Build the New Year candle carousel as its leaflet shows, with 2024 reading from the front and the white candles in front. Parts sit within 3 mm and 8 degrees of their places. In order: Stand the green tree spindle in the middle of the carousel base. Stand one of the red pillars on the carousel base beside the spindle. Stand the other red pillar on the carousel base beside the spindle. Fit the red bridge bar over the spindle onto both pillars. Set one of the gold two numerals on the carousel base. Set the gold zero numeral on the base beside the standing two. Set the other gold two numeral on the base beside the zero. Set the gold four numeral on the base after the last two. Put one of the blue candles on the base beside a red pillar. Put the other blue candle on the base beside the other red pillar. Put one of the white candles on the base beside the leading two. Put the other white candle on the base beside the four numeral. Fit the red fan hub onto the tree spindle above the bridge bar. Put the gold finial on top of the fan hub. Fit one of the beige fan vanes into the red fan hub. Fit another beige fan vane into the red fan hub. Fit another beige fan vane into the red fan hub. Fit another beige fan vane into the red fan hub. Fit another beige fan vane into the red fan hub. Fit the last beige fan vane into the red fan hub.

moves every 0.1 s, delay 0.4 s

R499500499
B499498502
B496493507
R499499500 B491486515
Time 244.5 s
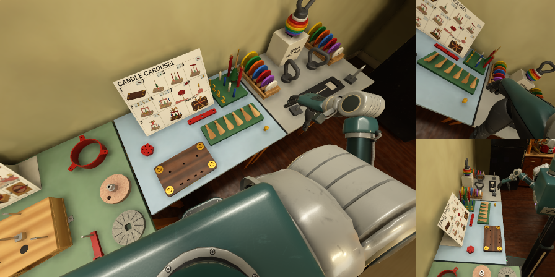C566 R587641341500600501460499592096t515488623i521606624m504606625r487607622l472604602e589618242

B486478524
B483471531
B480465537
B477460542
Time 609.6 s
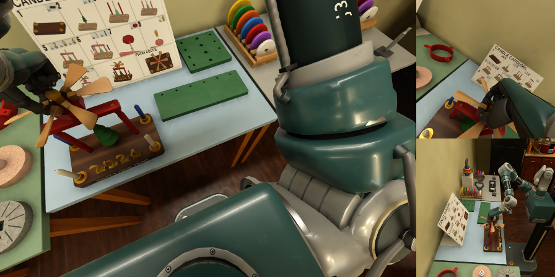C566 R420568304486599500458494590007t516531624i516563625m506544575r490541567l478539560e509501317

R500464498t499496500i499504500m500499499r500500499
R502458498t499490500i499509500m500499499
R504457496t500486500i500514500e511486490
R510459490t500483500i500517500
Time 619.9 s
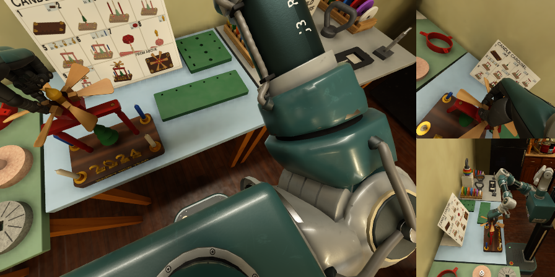C566 R419569304500600500460500591001t515535624i516558625m506544567r490541560l479540554e501511320

Rt500498500i500502500
Rt500498500i500503500
Rt500497500
Rt500498500m500500502r500500502l500500502
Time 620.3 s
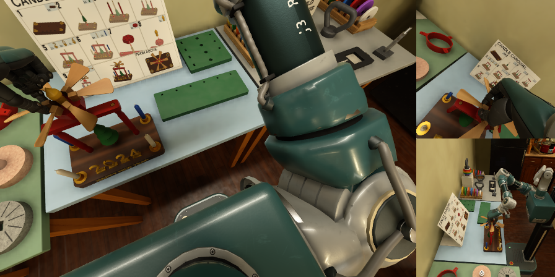C566 R419569304500600500460500591003t515533625i516559626m506544568r490541560l479540554e501511320

Ri499501500m500499504r500498503
Rr500498503
Rm500499503r500499503l500500502
Rm500500502
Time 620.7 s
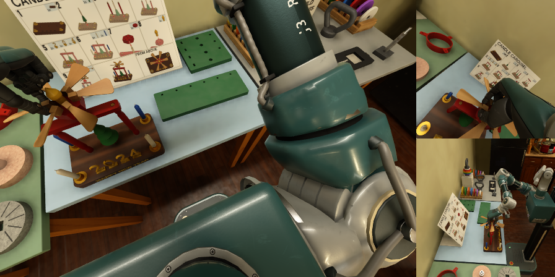C566 R419569304500600500460500591007t515530625i516562626m506544569r490541561l478540555e501511320

Rm500500502r500500502l500500502
Rm500501502r500500502
hold
R500498499r500501501
R500493499l501499501
R500485499
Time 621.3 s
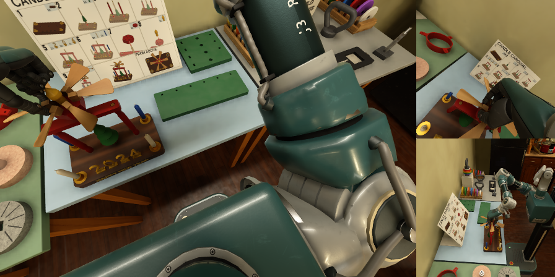C566 R419569304500600500460500591007t515530625i515562626m507544574r490539566l478540558e501511320

R500473499
R500464498t500499500i500502500
R502459497t500493500i500507500
R504458495t500488500i500513500e508482491
R510459491t500484500i500516500
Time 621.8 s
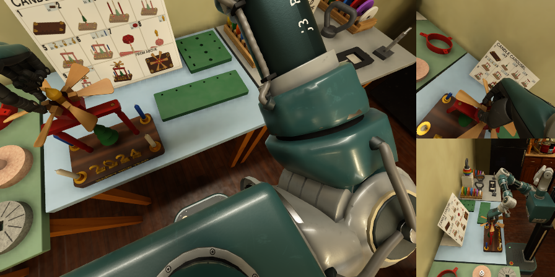C566 R419563304500600500460500592008t515530625i515562626m507544574r490540566l479539559e502509319

R515462486t500485500i500515500
R519472483
R519483482
R516493485e512487493
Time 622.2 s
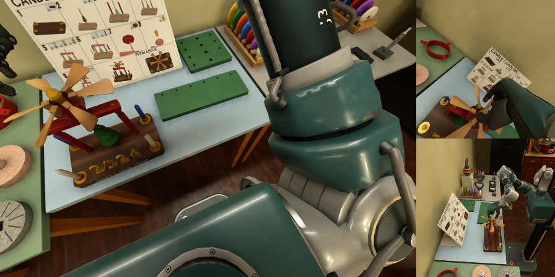C566 R421546302500600500460500591025t515519625i515575626m507544575r490540566l479539559e505502316

R513498488e513484490
Re509489492
R502500496
hold
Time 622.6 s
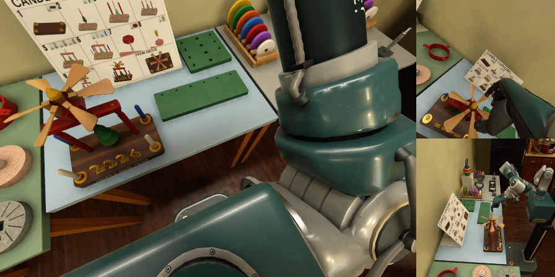C566 R427538296500600500459500591039t515510625i515584626m507544575r490540566l479539559e510496313

hold
hold
hold
hold
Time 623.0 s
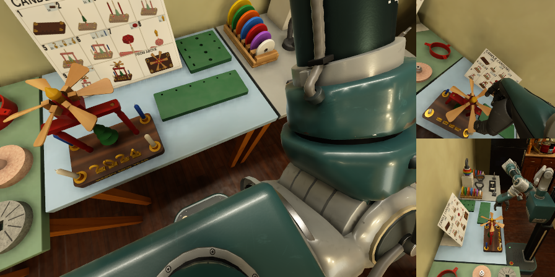C566 R430537294500600500459500591040t515509625i515584626m507544575r490540566l479539559e512493311

hold
hold
hold
hold
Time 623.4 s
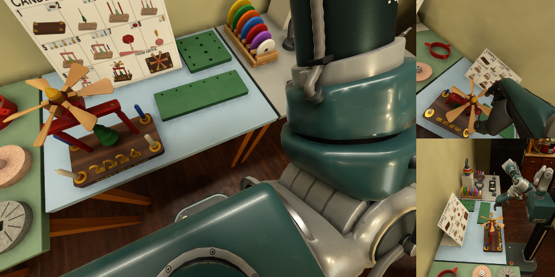C566 R430537294500600500459500591040t515509625i515584626m507544575r490540566l479539559e512493311

hold
hold
hold
hold
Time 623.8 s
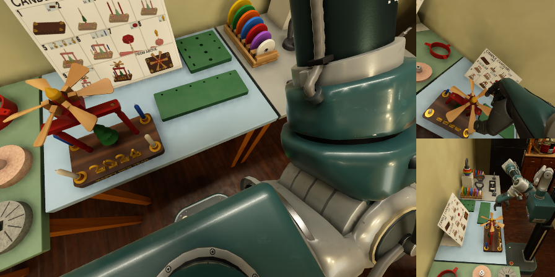C566 R430537294500600500459500591040t515509625i515584626m507544575r490540566l479539559e512493311

done
